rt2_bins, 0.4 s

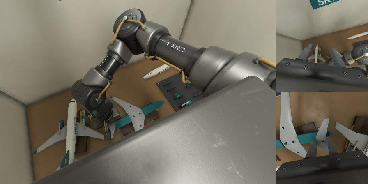R 326 14 132, 0 -1 -100, -3 100 -1, 31. L 485 18 638, 50 5 -87, -37 -89 -26, 62. Base. Head -26 61. Camera 109 -28 765, 44 -21 -87, -44 -90 0

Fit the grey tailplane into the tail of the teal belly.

0 126 136 113 129 128 128 197 128 128 128 128 128 128 111 128 128 128 128 128
